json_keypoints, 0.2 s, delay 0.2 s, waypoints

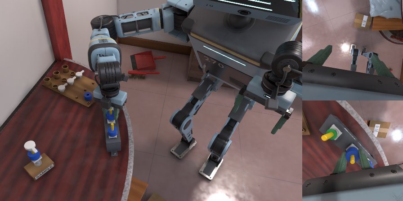R 540 -239 99, 0 -1 -100, -35 94 -1, 32. L 380 206 297, 0 0 -100, 0 -100 0, 110. Base. Camera 961 229 805, -59 -40 -70, -63 77 9
{"right": {"points": [539.4, -237.8, 219.3, 548.8, -263.2, 99.5, 530.5, -214.1, 99.1]}, "left": {"points": [380.0, 205.8, 417.4, 380.0, 140.8, 297.4, 380.0, 270.8, 297.4]}, "base": [0.0, 0.0, 0.000]}

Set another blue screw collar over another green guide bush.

{"right": {"points": [539.3, -237.9, 214.3, 537.1, -262.7, 94.4, 542.3, -214.6, 94.1]}, "left": {"points": [379.9, 205.8, 417.2, 379.9, 140.8, 297.2, 379.9, 270.8, 297.2]}, "base": [0.0, -0.1, 0.000]}
